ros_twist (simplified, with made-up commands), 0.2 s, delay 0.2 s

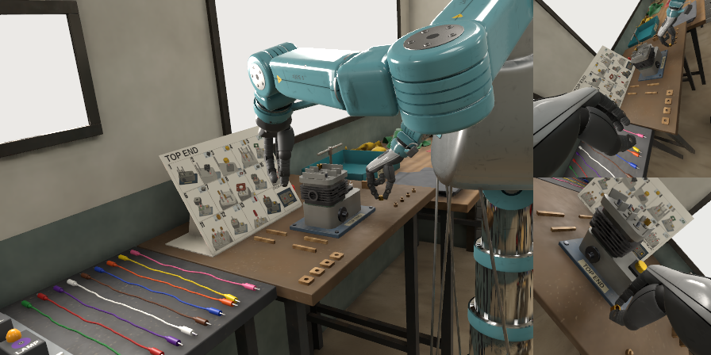R 304 -260 67, 0 0 -100, 100 -9 0, 1, tips 15 34 124, 16 57 125, 6 44 64. L 390 269 276, 0 0 -100, -57 82 0, 18, tips 15 -30 124, 21 -63 126, 4 -63 126. Base. Camera 85 1021 498, 39 -88 -26, -92 -38 -10

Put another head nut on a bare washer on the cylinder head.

right_twist: {linear: {x: 0.007, y: 0.003, z: 0.224}, angular: {x: 0.00, y: 0.00, z: 0.00}}
right_gripper: {position: 0.000}
right_thumb: {thumb_x: 0.000, thumb_y: 0.000, thumb_z: 0.000}
right_index: {index_x: 0.000, index_y: 0.000, index_z: 0.000}
right_middle: {middle_x: 0.000, middle_y: 0.000, middle_z: 0.000}
left_twist: {linear: {x: 0.000, y: 0.000, z: 0.000}, angular: {x: 0.00, y: 0.00, z: 0.00}}
left_gripper: {position: 0.019}
left_thumb: {thumb_x: 0.000, thumb_y: 0.000, thumb_z: 0.000}
left_index: {index_x: 0.000, index_y: 0.000, index_z: 0.000}
left_middle: {middle_x: 0.000, middle_y: 0.000, middle_z: 0.000}
cmd_vel: {linear: {x: 0.000, y: 0.000}, angular: {z: 0.00}}
